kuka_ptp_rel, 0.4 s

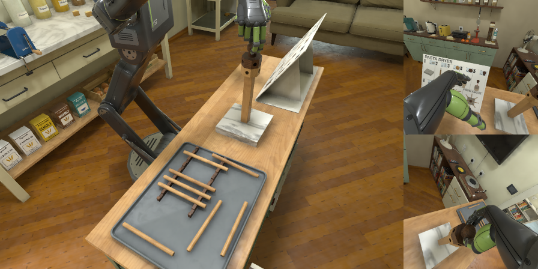R joints 125 28 -113 94 89 -104 122, 510 -204 1152, 0 2 -100, 40 -92 -1, 28, tips 13 26 124, 24 67 125, 6 69 125, -10 43 56, -22 42 51. L joints -44 141 53 130 55 -46 143, 465 54 1141, 21 -62 -76, -95 -31 -1, 96, tips 15 12 123, 21 -106 124, 4 -106 125, -13 -107 122, -28 -104 102. Torso joints 456. Base. Camera 589 -935 1486, -24 67 -70, 95 30 -3

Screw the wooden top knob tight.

R: PTP_REL {A1 0.91, A2 -5.35, A3 -4.70, A4 -7.60, A5 7.86, A6 -3.22, A7 10.61}
R: GRIP(12.6)
L: PTP_REL {A1 -0.10, A2 0.09, A3 0.02, A4 -0.04, A5 -0.08, A6 -0.03, A7 0.08}
